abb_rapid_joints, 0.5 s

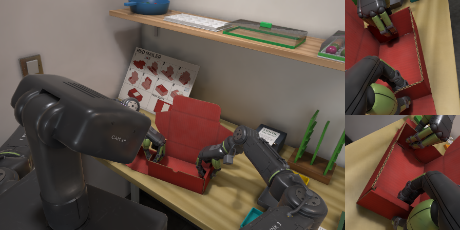R joints 82 32 -84 70 111 -64 -53, 564 -102 37, 3 0 -100, 10 99 0, 14, tips 15 29 124, 23 58 123, 6 59 124, -10 43 53, -22 42 50. L joints 86 33 -91 69 120 -64 -43, 541 105 39, -18 -3 -98, -26 96 2, 0, tips 13 -38 124, 22 -51 124, 6 -53 125, -10 -43 56, -22 -42 50. Torso joints 412. Base. Camera -199 -249 715, 81 31 -50, 39 -92 6
T_ROB_R: MoveAbsJ [82.4,31.9,-83.7,69.9,110.8,-64.2,-53.5], vmax, fine, tool0;
T_ROB_R: g_MoveTo 14.3;
T_ROB_R: Set_thumb [14.7,29.2,123.7];
T_ROB_R: Set_index [22.9,58.3,123.5];
T_ROB_R: Set_middle [6.3,58.6,123.8];
T_ROB_R: Set_ring [-10.3,43.3,53.5];
T_ROB_R: Set_little [-22.5,41.8,50.2];
T_ROB_L: MoveAbsJ [86.3,32.8,-91.2,69.5,119.9,-64.4,-42.9], vmax, fine, tool0;
T_ROB_L: g_MoveTo 0.0;
T_ROB_L: Set_thumb [13.2,-38.5,123.8];
T_ROB_L: Set_index [22.5,-50.9,124.5];
T_ROB_L: Set_middle [6.5,-53.2,125.3];
T_ROB_L: Set_ring [-9.8,-43.2,55.7];
T_ROB_L: Set_little [-22.0,-42.0,50.3];
Set_torso [412.0];
Set_base [0.0,0.0,0.0];

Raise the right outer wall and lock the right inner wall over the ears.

T_ROB_R: MoveAbsJ [80.5,31.5,-83.9,68.4,111.5,-64.0,-54.7], vmax, fine, tool0;
T_ROB_R: g_MoveTo 0.4;
T_ROB_R: Set_thumb [16.6,47.9,117.7];
T_ROB_R: Set_index [21.9,55.3,122.5];
T_ROB_R: Set_middle [6.3,55.6,121.6];
T_ROB_R: Set_ring [-10.6,43.7,55.2];
T_ROB_R: Set_little [-22.0,41.8,50.5];
T_ROB_L: MoveAbsJ [86.1,32.5,-91.2,68.7,120.1,-64.7,-43.2], vmax, fine, tool0;
T_ROB_L: Set_thumb [15.2,-49.4,119.9];
T_ROB_L: Set_index [21.3,-44.7,121.8];
T_ROB_L: Set_middle [6.1,-49.0,123.8];
T_ROB_L: Set_ring [-9.9,-43.2,55.4];
T_ROB_L: Set_little [-21.7,-42.1,50.5];
